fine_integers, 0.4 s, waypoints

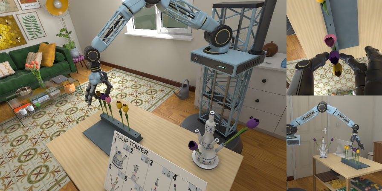R 847 -209 243, 3 1 -100, 100 5 3, 28, tips 0 -27 176, 30 101 174, 0 25 178, -30 101 173. Base. Camera 998 709 776, -37 -76 -54, -86 50 -11
84715,-20907,24257,21510,22706,486,2847,0,-2672,17568,3034,10063,17358,0,2505,17821,-3034,10078,17331,0,0,0

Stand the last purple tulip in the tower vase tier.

83150,-21340,31460,21557,22752,731,1358,0,-1214,17020,3034,9463,17658,0,-80,16832,-3034,9538,17596,-4,1,0
